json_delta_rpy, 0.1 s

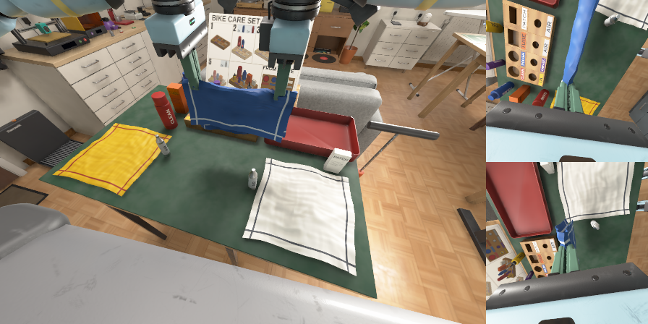R 516 9 245, 9 -1 -100, -100 3 -9, 2. L 524 193 242, 9 0 -100, -100 4 -9, 2. Base. Head 12 52. Camera 197 16 416, 60 13 -79, 21 -98 0

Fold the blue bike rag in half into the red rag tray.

{"right": {"grip": 0.00}, "left": {"grip": 0.00}, "base": {"forward": 7.4, "left": -14.8, "turn_left": -0.8}}
